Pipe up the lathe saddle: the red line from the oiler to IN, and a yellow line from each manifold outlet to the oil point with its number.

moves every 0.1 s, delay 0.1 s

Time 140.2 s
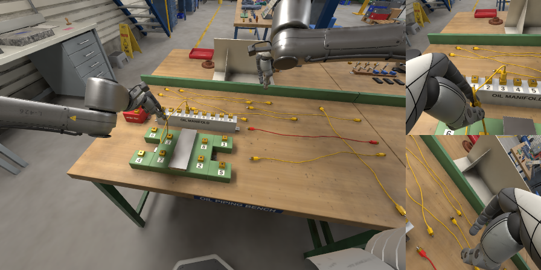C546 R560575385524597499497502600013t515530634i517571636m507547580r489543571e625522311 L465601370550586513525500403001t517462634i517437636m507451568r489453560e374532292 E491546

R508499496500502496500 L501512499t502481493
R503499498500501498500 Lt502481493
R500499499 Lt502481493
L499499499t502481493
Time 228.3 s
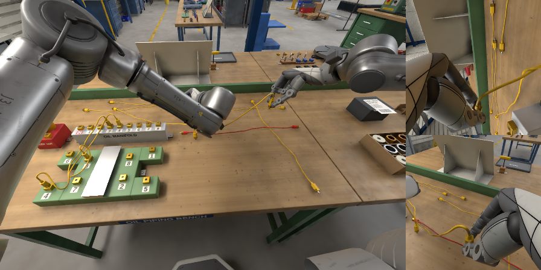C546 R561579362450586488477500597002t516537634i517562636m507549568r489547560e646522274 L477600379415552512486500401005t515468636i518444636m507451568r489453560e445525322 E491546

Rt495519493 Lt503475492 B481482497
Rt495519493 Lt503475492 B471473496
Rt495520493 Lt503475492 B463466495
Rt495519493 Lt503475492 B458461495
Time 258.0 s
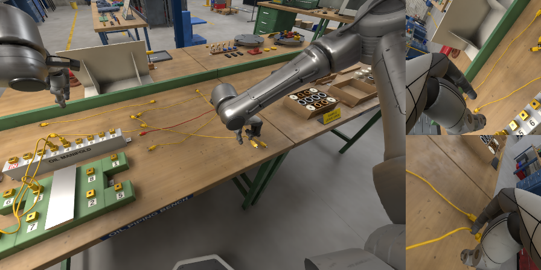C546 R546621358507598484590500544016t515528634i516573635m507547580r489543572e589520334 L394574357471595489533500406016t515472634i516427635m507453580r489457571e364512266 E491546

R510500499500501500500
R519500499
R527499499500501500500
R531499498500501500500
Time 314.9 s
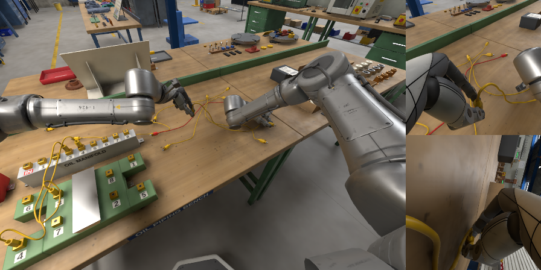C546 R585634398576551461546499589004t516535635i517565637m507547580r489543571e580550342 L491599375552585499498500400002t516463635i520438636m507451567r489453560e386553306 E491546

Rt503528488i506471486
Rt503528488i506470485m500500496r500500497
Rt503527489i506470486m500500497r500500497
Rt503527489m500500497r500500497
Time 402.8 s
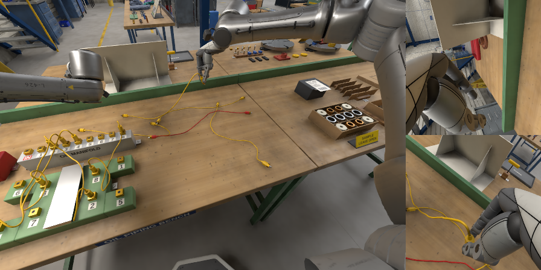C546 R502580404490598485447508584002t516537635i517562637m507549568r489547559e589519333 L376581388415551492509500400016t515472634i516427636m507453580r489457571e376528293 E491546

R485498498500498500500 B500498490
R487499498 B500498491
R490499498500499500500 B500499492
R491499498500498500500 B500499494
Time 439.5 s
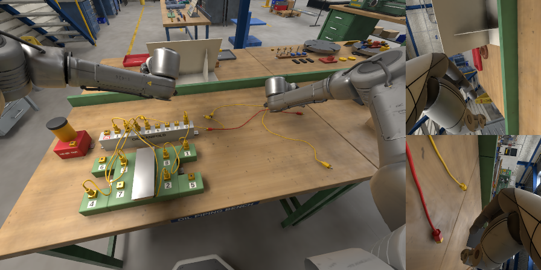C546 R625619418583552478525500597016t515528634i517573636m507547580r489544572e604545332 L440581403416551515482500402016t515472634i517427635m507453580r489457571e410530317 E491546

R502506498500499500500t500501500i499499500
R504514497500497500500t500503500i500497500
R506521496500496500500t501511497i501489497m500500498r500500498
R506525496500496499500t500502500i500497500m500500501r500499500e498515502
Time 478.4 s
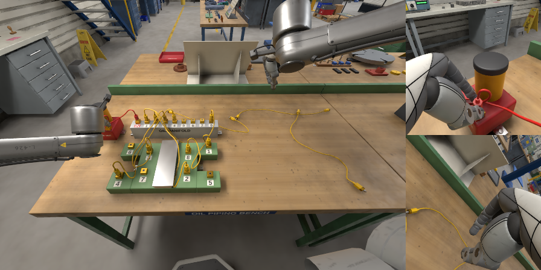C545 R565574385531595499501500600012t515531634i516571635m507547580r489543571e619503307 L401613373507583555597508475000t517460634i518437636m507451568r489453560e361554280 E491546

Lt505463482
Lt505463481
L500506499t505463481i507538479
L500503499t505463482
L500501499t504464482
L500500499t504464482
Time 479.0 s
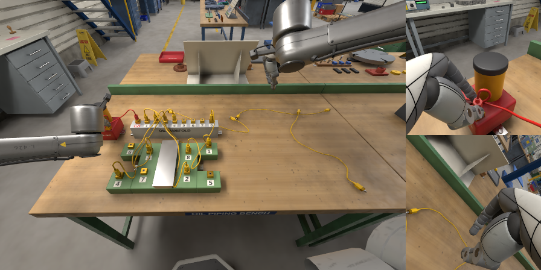C546 R565574385531595499502500600012t515531634i516571635m507547580r489543571e619503307 L402613372508584554597507475000t517460634i518437636m507451568r489453560e361554279 E491546

Lt503470487i505531485m500501502r500501501
L500501499t501489495i502512494m500503505r500502505
Lt499506500i499496499m499501510r500503510
Lt498509500i498492499m499500506
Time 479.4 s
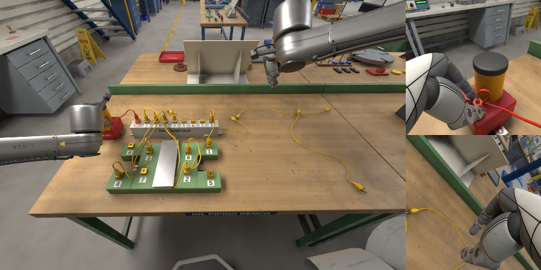C546 R565574384531595499502500600012t515531634i516571635m507547580r489543571e619503306 L402613372508584554597507475000t517461634i518437636m507453570r489455562e361554279 E491546

Lt498510500i498492500m500500503r500501505
Lt499506501m500500502r500500502
L500497497t500501500i500499500m500500502
L500493495i500501500m500500502
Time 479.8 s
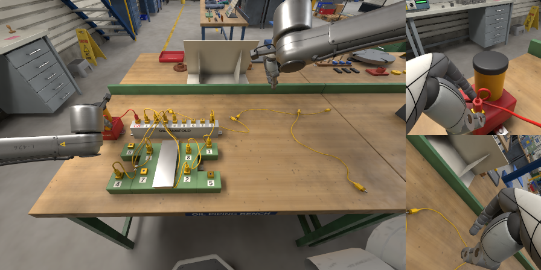C546 R565574384531595499502500600012t515531634i516571635m507547580r489543571e619503306 L402614372508584554597507475014t515471634i516428635m507453577r489457571e361554278 E491546

L499485492m500500502
L498479489500501500500e496485492
L498474488499502501500
L497471488496503502500
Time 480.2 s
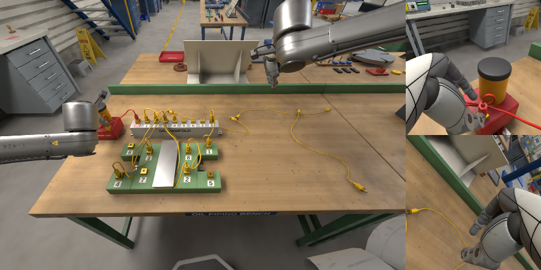C546 R565574384531595499502500600012t515531634i516571635m507547580r489543571e619503306 L401608369508584554596507474013t515470634i516429635m507453579r489457571e360550276 E491546

L496467491493506503500
L496465493491510504500
L495464494490512505500
L495464495489512506500e500472490
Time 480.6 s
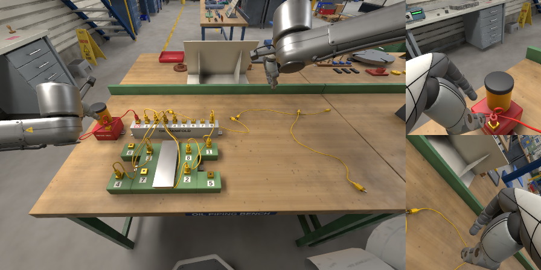C546 R565574384531595499502500600012t515531634i516571635m507547580r489543571e619503306 L400595365509589545593509465013t515470634i516429635m507453580r489457571e358541270 E491546

L495469496489512507500
L496474496489513507500
L497482496490513508500
L497488496491512508500
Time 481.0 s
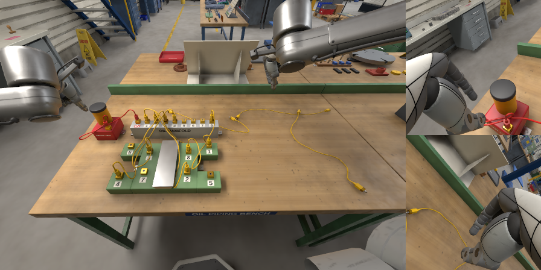C546 R565574384531595499502500600012t515531634i516571635m507547580r489543571e619503306 L397582362507596528584510446013t515470634i516429635m507453580r489457571e357530266 E491546

L497492496491512508500
L498493496490513509500
L498494496490513509500
L498494496491513509500
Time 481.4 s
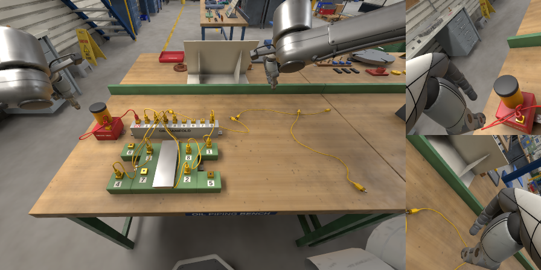C546 R565574384531595499502500600012t515531634i516571635m507547580r489543571e619503306 L396579361498599513571511430013t515470634i516429635m507453580r489457571e358527265 E491546

L498494495491513509500
L498494495491513509500
L498494495491513508500
L499495495491512508500e503494503
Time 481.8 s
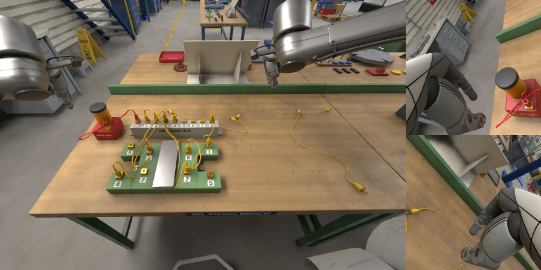C546 R565574384531595499502500600012t515531634i516571635m507547580r489543571e619503306 L394576359486599501554508416013t515470634i516429635m507453580r489457571e359525265 E491546

L499495496492511508500e504493504
L499495496492511507500
L499496497494508505500
L499497497497505503500
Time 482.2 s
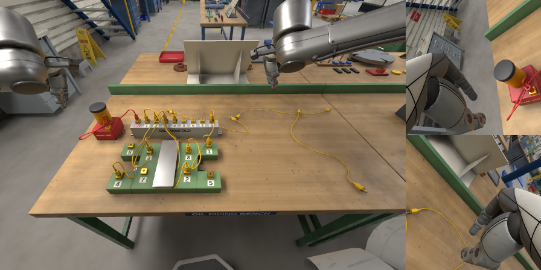C546 R565574384531595499502500600012t515531634i516571635m507547580r489543571e619503306 L393574357474596492538502407013t515470634i516429635m507453580r489457571e360522266 E491546

L500498498498503502500
hold
L501499499500500500500
hold
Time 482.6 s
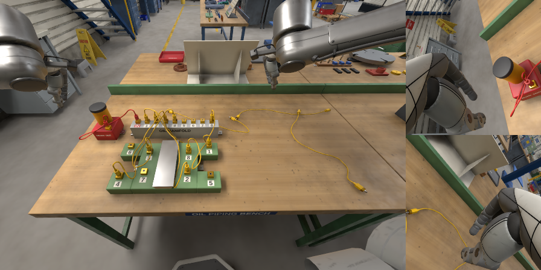C546 R565574384531595499502500600012t515531634i516571635m507547580r489543571e619503306 L393574356471595489533500406013t515470634i516429635m507453580r489457571e360521266 E491546

hold
B500500496
B500499488
B499499477
B499498467
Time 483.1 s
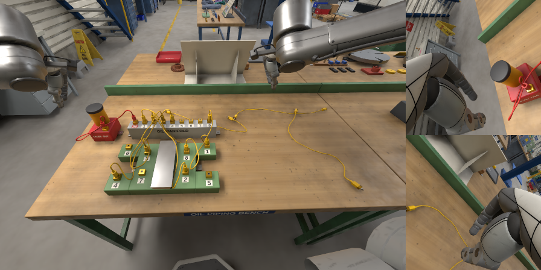C546 R565574384531595499502500600012t515531634i516571635m507547580r489543571e619503307 L393574356471595490533500406013t515470634i516429635m507453580r489457571e360521265 E491546

B499498457
B498497448
B498497441
B498497435
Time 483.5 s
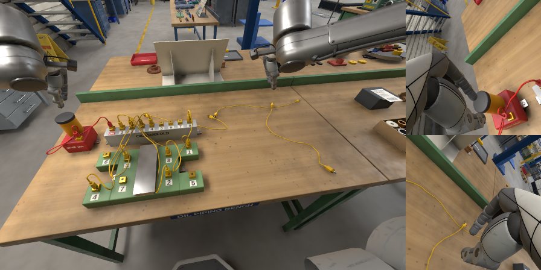C546 R565574384531595499502500600012t515531634i516571635m507547580r489543571e617503309 L393574356471595489533500406013t515470634i516429635m507453580r489457571e359521263 E491546

B498497429
B497496424
B497496421
B498496420
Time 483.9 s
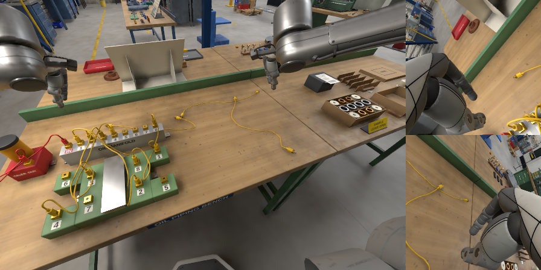C546 R565574384531595499502500600012t515531634i516571635m507547580r489543571e617503309 L393574356471595489533499406013t515470634i516429635m507453580r489457571e359521261 E491546

B498496420
B497495421
B497496425
B498496429
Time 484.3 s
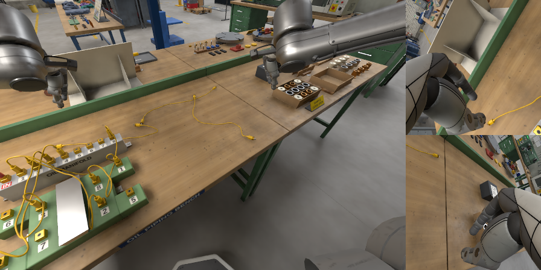C546 R565574384531595499501500600012t515531634i516571635m507547580r489543571e617503309 L393574356471595489533499406013t515470634i516429635m507453580r489457571e359521261 E491546

B498497434
B498497441
B498498449
B499498458
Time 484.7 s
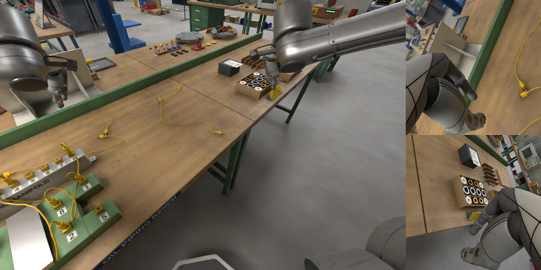C546 R565574384531595499501500600012t515531634i516571635m507547580r489543571e617503308 L393574356470595489533500406013t515470634i516429635m507453580r489457571e359521263 E491546

B499498467
B500498478
B500499488
hold
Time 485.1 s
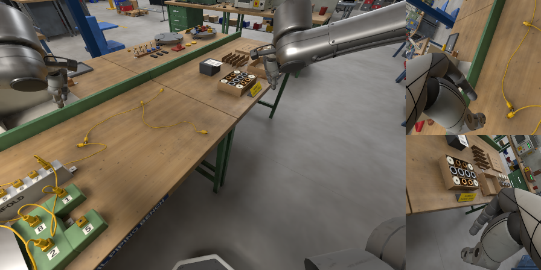C546 R565574384531595499501500600012t515531634i516571635m507547580r489543571e619503307 L393574356470595489533500406013t515470634i516429635m507453580r489457571e360521265 E491546

hold
hold
hold
hold
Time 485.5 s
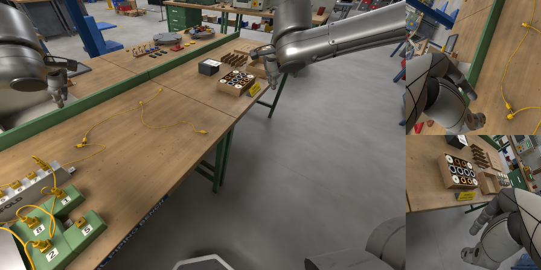C546 R565574384531595499502500600012t515531634i516571635m507547580r489543571e620503306 L393574356471595489533500406013t515470634i516429635m507453580r489457571e360521266 E491546

Rt500497500i500502500 L502500502500502501500t500502500i500498500
L503501505501503502500
L505504510502506503500
R499499499 L506506514502509504500
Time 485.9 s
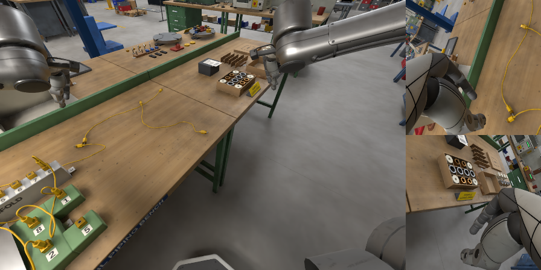C546 R565574384531595499502500600015t515528634i517573635m507547580r489543571e619503306 L394574358468594491530501404015t515471634i516427635m507453580r489457571e361522267 E491546

L508508520503513506500
R499499499 L510509524504515507500
R499499499 L511510526504516508500
R499499499 L511511526504516508500
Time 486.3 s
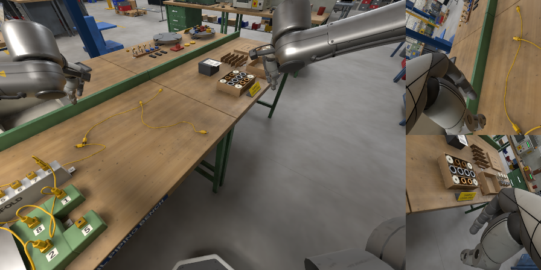C546 R564574384531595499502500600016t515528634i517573635m507547580r489543571e619503306 L397578368459591502510507401016t515472634i516427635m507453580r489457571e362525272 E491546

R499499499 L511510526505517508500
R499499499500499500500 L511510526505517508500e505509513
R499499499 L511511526505517507500
R499499499 L511510527504517507500
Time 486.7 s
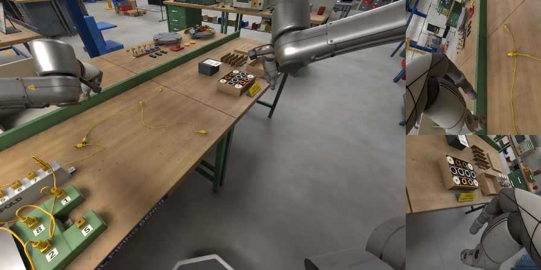C546 R564574384531595500501500600016t515528634i517573635m507547580r489543571e619503307 L401583381451585518484512402016t515472634i516427635m507453580r489457571e364529278 E491546

L510511527504517508500
R499499499 L510511527505517508500
R499499499 L510511526505517507500
R499499499 L509511526505517507500
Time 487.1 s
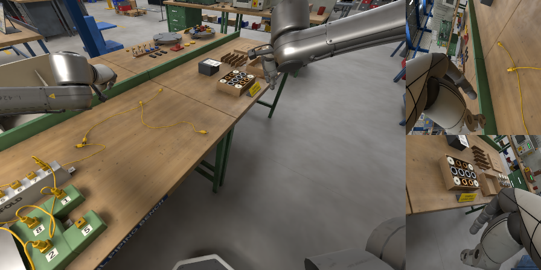C546 R563574384531595500501500600016t515528634i517573635m507547580r489543571e618502307 L406587394448578535459514410016t515472634i516427635m507453580r489457571e366534284 E491546

R499499499 L509510525505516508500
R499499499 L508510525504515508500
R499499499 L509509525504516507500
R499499499 L509510526504517507500
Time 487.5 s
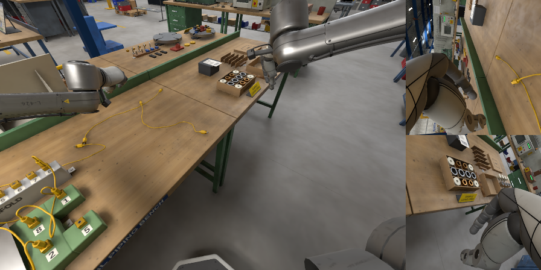C546 R563574385531595500501500600016t515528634i517573635m507547580r489543571e618502307 L410592406450569552438512423016t515472634i516427635m507453580r489457571e369540289 E491546

R498499498 L508511527504517507500e511513514
L509511527505517508500e514514517
R499499499500499500500 L509510527505517508500e514515516
Re498501503 L508510526504517507500e516518517
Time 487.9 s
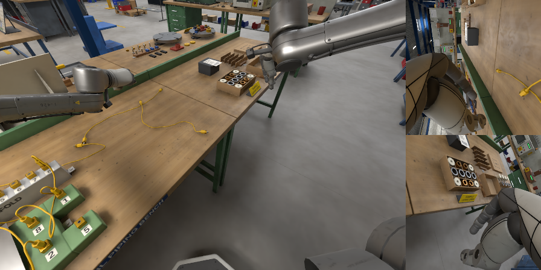C546 R562574384531595500500500600016t515528634i517573635m507547580r489543571e618502307 L414596419457560567419508441016t515472634i516427635m507453580r489457571e374545295 E491546

R499500499 L507515525504515507500
L505518524504513506500
R499499499 L502525520502510504500
L500529517502506503500
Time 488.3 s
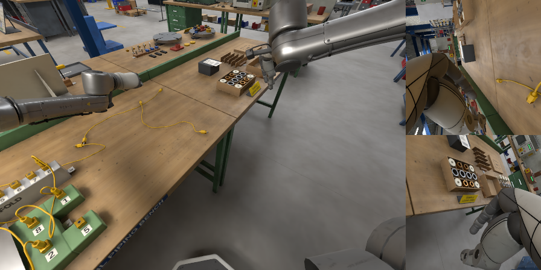C546 R562574385531595500500500600016t515528634i517573635m507547580r489543571e618502307 L417603430467553578408501460016t515472634i516427635m507453580r489457571e380553301 E491546

L499530512502503501500
L498527508501501500500
L498519504
L499512501
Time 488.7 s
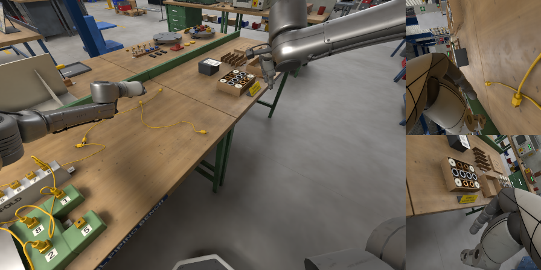C546 R562574384531595500500500600016t515528634i517573635m507547580r489543571e618502307 L416616436469552580407500464016t515472634i516427635m507453580r489457571e387566305 E491546

L499505500
L499500499
hold
hold
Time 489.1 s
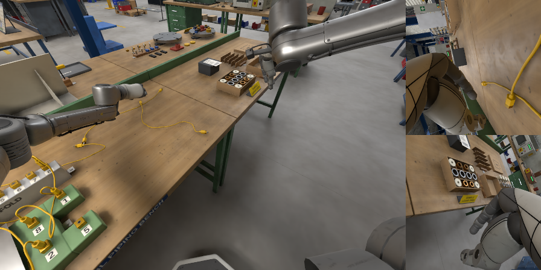C546 R562574384531595500500500600016t515528634i517573635m507547580r489543571e617502307 L416618436469552580407500464016t515472634i516427635m507453580r489457571e388570306 E491546

L499506501500498500500t500499500
L498514503500495501500t500498500i500501500
L498522504500493501500t501489498i501510498m500500498r500500498
L498525504500492500500t500499500i500502500m500500501r499500500
